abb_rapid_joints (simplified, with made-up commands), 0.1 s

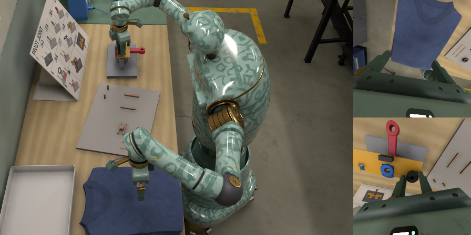R joints 102 67 -71 120 -132 133 165, 450 -314 940, 0 -1 -100, -34 94 -1, 33. L joints 151 76 -112 108 161 -139 86, 437 415 1025, 0 0 -100, 0 -100 0, 110. Torso joints 192. Base. Camera 500 1082 2164, -15 -62 -77, -99 15 7
T_ROB_R: MoveAbsJ [102.5,67.1,-70.6,120.1,-131.9,133.2,164.6], v10, fine, tool0;
T_ROB_R: g_MoveTo 32.8;
T_ROB_L: MoveAbsJ [151.1,76.0,-111.6,107.9,160.5,-138.9,85.9], v10, fine, tool0;
T_ROB_L: g_MoveTo 110.0;
Set_torso [191.8];
Set_base [0.0,0.0,0.0];

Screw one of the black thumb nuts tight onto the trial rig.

T_ROB_R: MoveAbsJ [104.8,67.3,-73.5,120.5,-130.1,131.1,143.8], v150, fine, tool0;
T_ROB_R: g_MoveTo 45.3;
Set_base [0.0,-0.1,0.0];
